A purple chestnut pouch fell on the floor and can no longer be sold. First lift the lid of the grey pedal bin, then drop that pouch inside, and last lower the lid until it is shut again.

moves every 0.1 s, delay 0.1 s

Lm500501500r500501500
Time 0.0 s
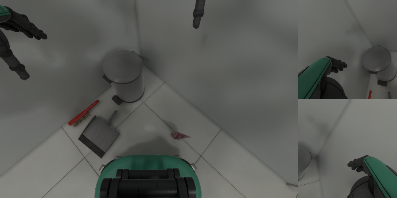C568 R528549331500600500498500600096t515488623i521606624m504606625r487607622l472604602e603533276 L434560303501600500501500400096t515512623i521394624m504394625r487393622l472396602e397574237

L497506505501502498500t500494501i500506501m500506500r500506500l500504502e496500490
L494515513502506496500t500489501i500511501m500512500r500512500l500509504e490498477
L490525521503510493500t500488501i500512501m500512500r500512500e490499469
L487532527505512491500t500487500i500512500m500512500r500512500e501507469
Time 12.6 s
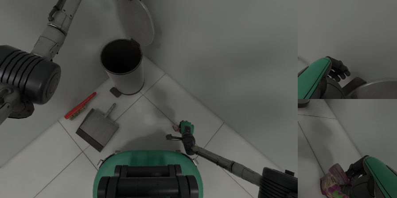C572 R554710269501600499525501597000t515537625i522551622m504548618r489544612l477546603e585589219 L490589395520589541439544434045t515483624i521423625m504423625r488423622l473420609e441557281

R498483503500499500500
R494467506501498501500
R488458512503496502500e529485499
R481456518504494503500
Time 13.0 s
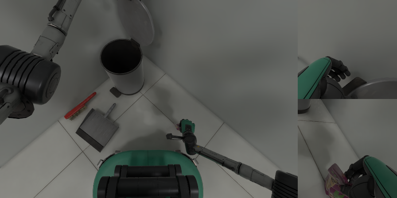C572 R553701270500600500523500597000t515537625i522551622m504548618r489544612l477546603e591587218 L490589395520589541439544434045t515483624i521423625m504423625r488423622l473420609e441557281

R476457524505492504500
R474460527506491504500
R473465527506491505500
R475471524506491505500
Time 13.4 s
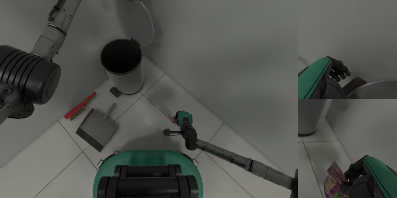C572 R542683281495600508512493599000t515537624i522552622m504547618r489544612l477546603e599582220 L490589395520589541439544434045t515483624i521423625m504423625r488423622l473420609e441557281

R485482515e503497509
R494493505
hold
hold
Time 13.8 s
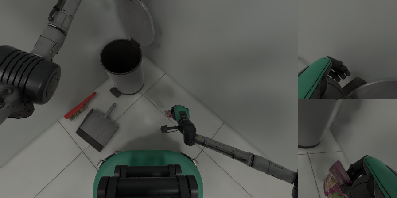C572 R537677286491599511506489599000t515538624i522552622m504548618r489544612l477546603e600581223 L490589395520589541439544434045t515483624i521423625m504423625r488423622l473420609e441557281

hold
hold
hold
hold
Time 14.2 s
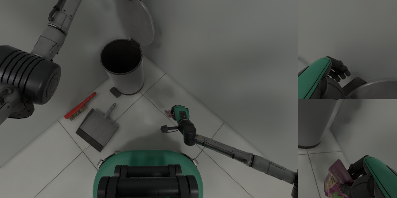C572 R537677286491599511506489599000t516538624i522552623m504548618r489544612l477546603e600581223 L490589395520589541439544434045t515483624i521423625m504423625r488423622l473420609e441557281

hold
hold
hold
hold
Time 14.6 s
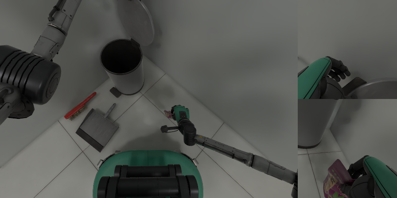C572 R537677286491599511506489599000t516538624i522553623m504548618r489544612l477546603e600581223 L490589395520589541439544434045t515483624i521423625m504423625r488423622l473420609e441557281

hold
hold
hold
hold
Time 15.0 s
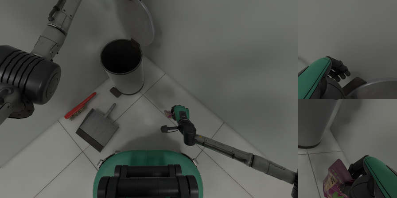C572 R537677286491599511506489599000t516538624i522553623m504548618r489544612l477546603e600581223 L490589395520589541439544434045t515483624i521423625m504423625r488423622l473420609e441557281

hold
hold
hold
hold
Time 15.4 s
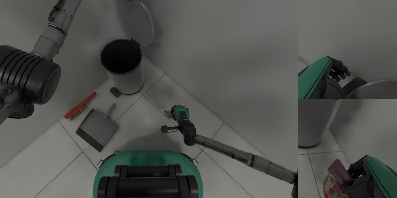C572 R537677286491599511506489599000t516538624i522553623m504548618r489544612l477546603e600581223 L490589395520589541439544434045t515483624i521423625m504423625r488423622l473420609e441557281

hold
hold
hold
hold
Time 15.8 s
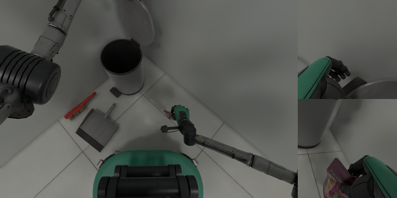C572 R537677286491599511506489599000t517538624i522552623m504548618r489544612l477546603e600581223 L490589395520589541439544434045t515483624i521423625m504423625r488423622l473420609e441557281

hold
hold
hold
hold
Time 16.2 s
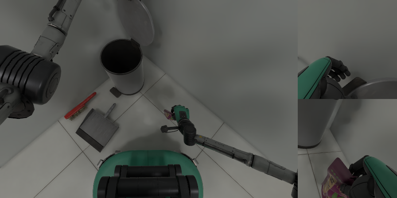C572 R537677286491599511506489599000t517538624i522552623m505547617r489544612l477546603e600581223 L490589395520589541439544434045t515483624i521423625m504423625r488423622l473420609e441557281

hold
hold
hold
hold
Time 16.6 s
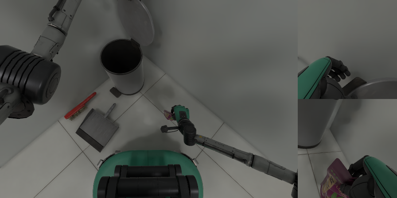C572 R537677286491599511506489599000t517538624i522552622m505547617r489544612l477546603e600581223 L490589395520589541439544434045t515483624i521423625m504423625r488423622l473420609e441557281

hold
hold
hold
Ri499494497
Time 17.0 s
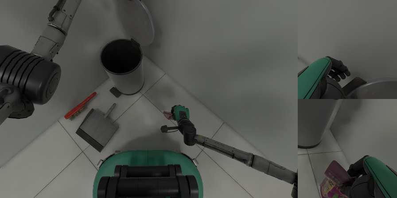C572 R537677286491599511506489599000t515536625i521549621m505547617r489544612l477546603e600581223 L490589395520589541439544434045t515483624i521423625m504423625r488423622l473420609e441557281

hold
hold
hold
hold
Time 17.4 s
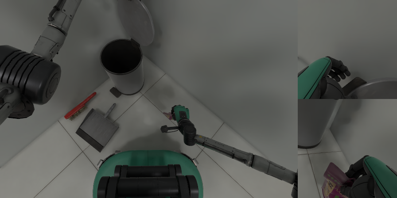C572 R537677286491599511506489599000t514534625i521548620m505546617r489544612l477546603e600581223 L490589395520589541439544434045t515483624i521423625m504423625r488423622l473420609e441557281

hold
hold
hold
hold
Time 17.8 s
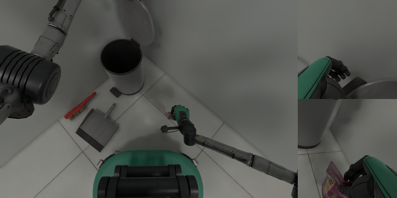C572 R537677286491599511506489599000t518535625i521550621m505546617r489544612l477546603e600581223 L490589395520589541439544434045t515483624i521423625m504423625r488423622l473420609e441557281

hold
hold
hold
hold
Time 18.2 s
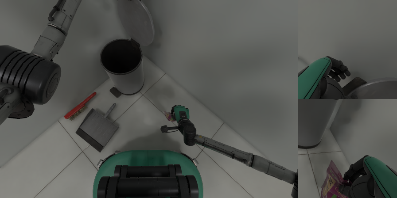C572 R537677286491599511506489599000t519535625i521550621m505546617r489544612l477546603e600581223 L490589395520589541439544434045t515483624i521423625m504423625r488423622l473420609e441557281

hold
hold
hold
hold
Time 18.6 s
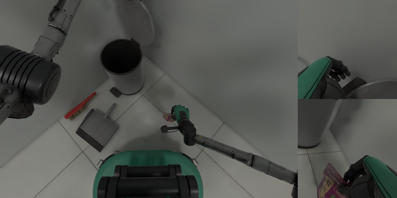C572 R537677286491599511506489599000t520534626i521549621m505546617r489544612l477546603e600581223 L490589395520589541439544434045t515483624i521423625m504423625r488423622l473420609e441557281

hold
hold
hold
hold
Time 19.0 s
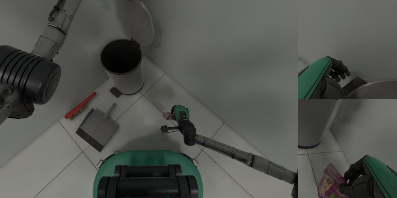C572 R537677286491599511506489599000t518535625i521551622m505547618r489544612l477546603e600581223 L490589395520589541439544434045t515483624i521423625m504423625r488423622l473420609e441557281

hold
hold
hold
hold
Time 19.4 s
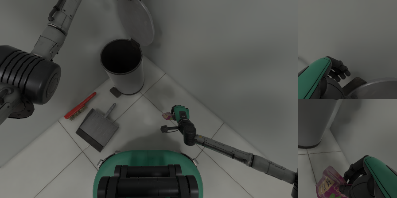C572 R537677286491599511506489599000t518536625i521552622m504548618r489544612l477546603e600581223 L490589395520589541439544434045t515483624i521423625m504423625r488423622l473420609e441557281

hold
hold
hold
hold
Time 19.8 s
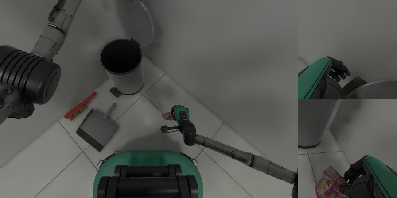C572 R537677286491599511506489599000t518536625i521552622m504548618r489544612l477546603e600581223 L490589395520589541439544434045t515483624i521423625m504423625r488423622l473420609e441557281

hold
hold
hold
hold
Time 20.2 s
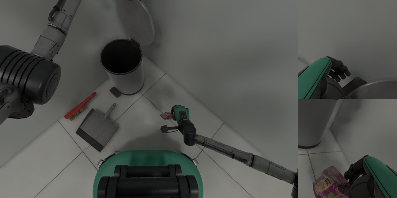C572 R537677286491599511506489599000t517536625i521551622m504548618r489544612l477546603e600581223 L490589395520589541439544434045t515483624i521423625m504423625r488423622l473420609e441557281

hold
hold
hold
hold
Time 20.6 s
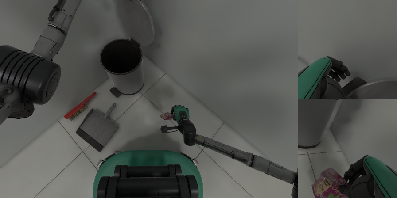C572 R537677286491599511506489599000t518535625i521550621m505547617r489544612l477546603e600581223 L490589395520589541439544434045t515483624i521423625m504423625r488423622l473420609e441557281

hold
hold
hold
hold
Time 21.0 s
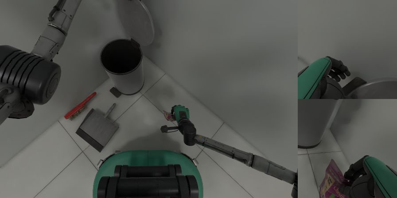C572 R537677286491599511506489599000t518534625i521550621m505546617r489544612l477546603e600581223 L490589395520589541439544434045t515483624i521423625m504423625r488423622l473420609e441557281

hold
hold
hold
hold
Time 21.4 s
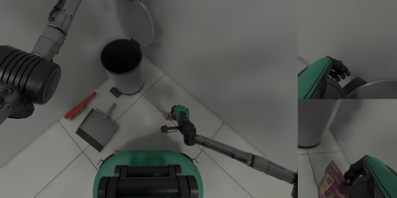C572 R537677286491599511506489599000t518534625i521550621m505546617r489544612l477546603e600581223 L490589395520589541439544434045t515483624i521423625m504423625r488423622l473420609e441557281

hold
R494489507501499501500
R487478515502499501500
R481468521503498502500
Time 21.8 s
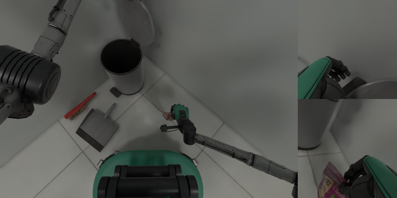C572 R535674288490599512505488599000t519534625i521550621m505546617r489544612l477546603e600581223 L490589395520589541439544434045t515483624i521423625m504423625r488423622l473420609e441557281

R478462523503498502500
R478458525503498502500e501497515
R478458525504499502500e500497516
R478457525504499503500
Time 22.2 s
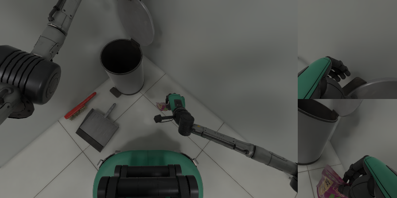C572 R526658298487598516503484599000t520534625i521550621m505546617r489544612l477546603e601580228 L490589395520589541439544434045t515483624i521423625m504423625r488423622l473420609e441557281

R477457525504498503500
R477458525504498503500
R477458526504499503500e492501519
R476459526504499503500e490501521
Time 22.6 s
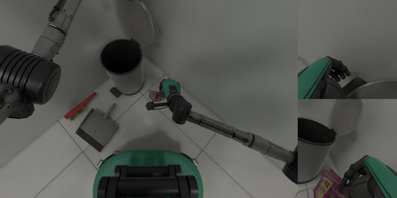C572 R516640309482596522502478598000t519534625i521551621m505547617r489544612l477546603e599580234 L490589395520589541439544434045t515483624i521423625m504423625r488423622l473420609e441557281

R476460527504498502500e487501521
R475461528504498502500e484501522
R474463529504498503500e481501524
R472467531504498503500e478500525
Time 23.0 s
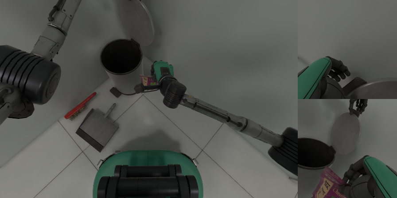C572 R505623321479594527500473596000t518535625i521551622m505547617r489544612l477546603e593580243 L490589395520589541439544434045t515483624i521423625m504423625r488423622l473420609e441557281

R470470533504497502500e475499527
R469474535503497502500e472497528
R467480536503497502500e469496528
R465488538503496501500i499492496e465494526
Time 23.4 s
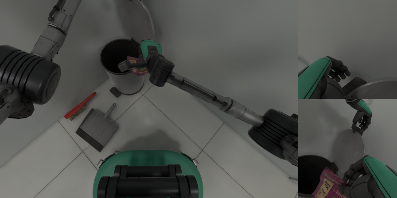C572 R492612336475592530497468595000t517535625i521551622m504548619r489544612l477546603e583580255 L490589395520589541439544434045t515483624i521423625m504423625r488423622l473420609e441557281

R465498538502496501500e463492524
R466510537501496501500e461492521
R468522534500496500500e460492517
R473533529500496500500e459493512
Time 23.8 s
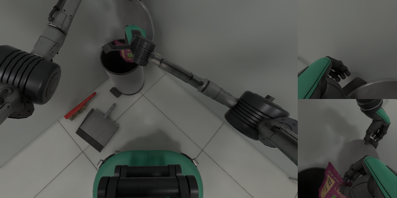C572 R477613352472591530492466594000t517535625i521551622m504548618r489544612l477546603e567576266 L490589395520589541439544434045t515483624i521423625m504423625r488423622l473420609e441557281

R478540524500497500500e459493507
R483547516500498499500e460491506
R488549510e461487506
R494543506501499500500e465486504
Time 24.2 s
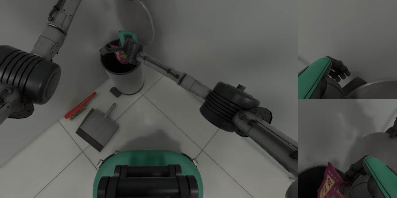C572 R468630361472592528487467594000t517535625i521551622m504548618r489544612l477546603e549572270 L490589395520589541439544434045t515483624i521423625m504423625r488423622l473420609e441557281

R499533502e468488500
R501518500e480494498
hold
R501501499
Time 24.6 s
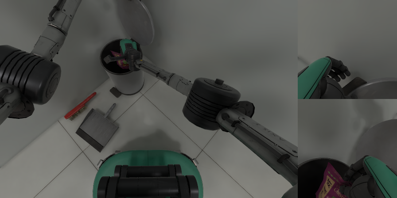C572 R467642363472592529486467593000t517535625i521551622m504548618r489544612l477546603e536568271 L490589395520589541439544434045t515483624i521423625m504423625r488423622l473420609e441557281

hold
hold
hold
hold
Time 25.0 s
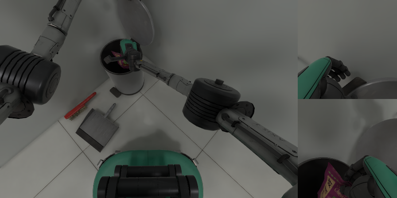C572 R467642363472592529487467593000t516535625i521551621m505548618r489544612l477546603e536568270 L490589395520589541439544434045t515483624i521423625m504423625r488423622l473420609e441557281

hold
hold
R500499500
hold
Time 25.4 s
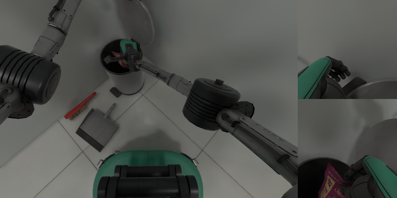C572 R467642362472592529487467593000t516535625i521551621m505547618r489544612l477546603e536568270 L490589395520589541439544434045t515483624i521423625m504423625r488423622l473420609e441557281

hold
hold
hold
hold
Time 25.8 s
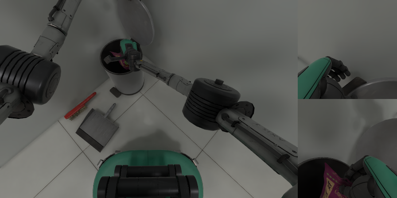C572 R467642363472592529487467593000t518535625i521551622m505547617r489544612l477546603e536568270 L490589395520589541439544434045t515483624i521423625m504423625r488423622l473420609e441557281

hold
hold
hold
hold
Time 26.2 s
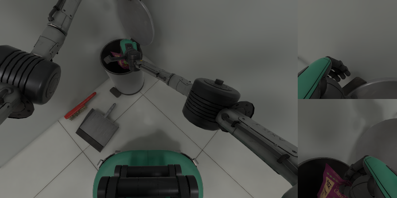C572 R467642363472592529486467593000t518535625i521551622m505547618r489544612l477546603e536568270 L490589395520589541439544434045t515483624i521423625m504423625r488423622l473420609e441557281

hold
hold
hold
hold
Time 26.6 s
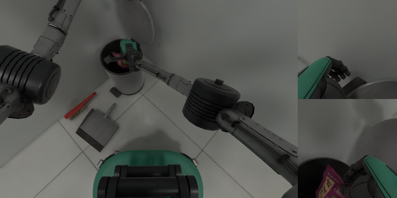C572 R467642363472592529486467593000t517536625i521551622m504548618r489544612l477546603e536568270 L490589395520589541439544434045t515483624i521423625m504423625r488423622l473420609e441557281

hold
hold
hold
hold
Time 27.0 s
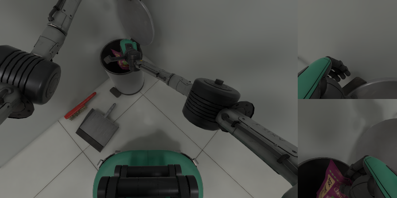C572 R467642363472592529486467593000t518537625i521552622m505547617r489544612l477546603e536568270 L490589395520589541439544434045t515483624i521423625m504423625r488423622l473420609e441557281

hold
Rt497493499i500512503m499519509r499515508l496516505
Rt497486499i500521504m500527510r499520508l495521506
Rt496477499i500529503m500532507r499523507l497521505
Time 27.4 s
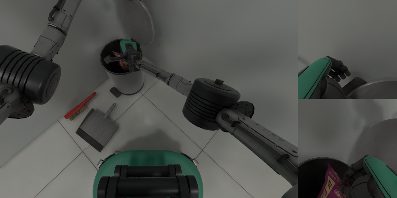C572 R467642363472592529486467593006t516535624i521557624m504556623r488552617l475555606e536568270 L490589395520589541439544434045t515483624i521423625m504423625r488423622l473420609e441557281

Rt499480500m500519500r500519503l499517502
Rt500483500i500514499m500514498r500519501l499521501
Rt501489501i500509500m500509499r500513501l500516500
Ri500505500m500506500r500513500
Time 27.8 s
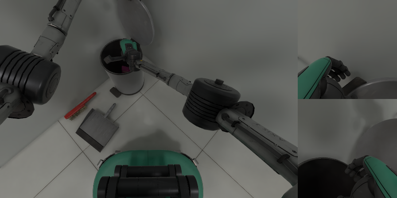C572 R467642363472592529486467593058t514511624i521584625m504584625r488578622l472583610e536568271 L490589395520589541439544434045t515483624i521423625m504423625r488423622l473420609e441557281

Rm500502500l501503499
Rl500502500
hold
Rl500502500
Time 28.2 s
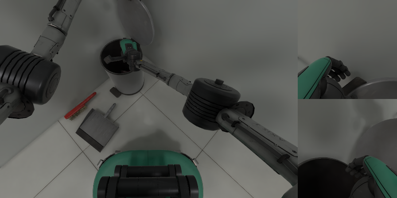C572 R467642363472592529487467593066t515506625i521587625m504587625r488588622l472589609e536568271 L490589395520589541439544434045t515483624i521423625m504423625r488423622l473420609e441557281

hold
R503497499500501500500
R510493495501502501500e528507503
R520489489501503502500e547512502
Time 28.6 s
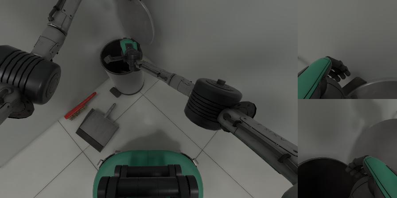C572 R468641362472592529487467593066t515506625i521587625m504587625r488588622l473589609e537568271 L490589395520589541439544434045t515483624i521423625m504423625r488423622l473420609e441557281

R532485483502504503500e560515497
R541483480502505503500e564513491
R546484478501506503500e561509486
R547486478501505503500e556505484
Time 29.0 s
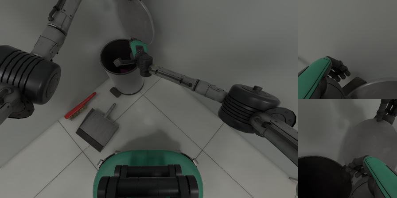C572 R482635355471590533495464593066t515506625i521587625m504587625r488588622l473589609e561574269 L490589395520589541439544434045t515483624i521423625m504423625r488423622l473420609e441557281

R548489479501504502500e552501482
R548491480500504502500e548497480
R548492481500504502500e544494479
R544493483500504502500e539493480
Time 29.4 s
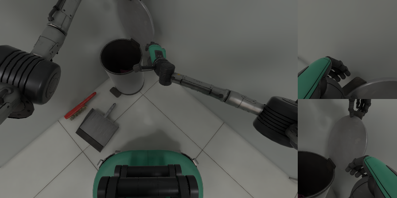C572 R502631346470588536503463593066t515506625i521587625m504587625r488588622l473589609e583575262 L490589395520589541439544434045t515483624i521423625m504423625r488423622l473420609e441557281

R537496486e532492483
R526498490500501500500
R513498496500501500500
R503499499
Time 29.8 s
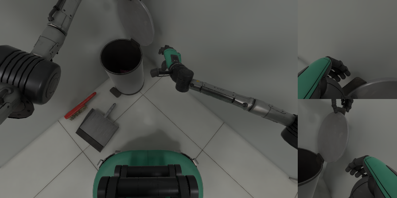C572 R516629340470588537506463593066t515506625i521587625m504587625r488588622l473589609e597571254 L490589395520589541439544434045t515483624i521423625m504423625r488423622l473420609e441557281

hold
hold
hold
L497507496497502501500
L492513491496503500500
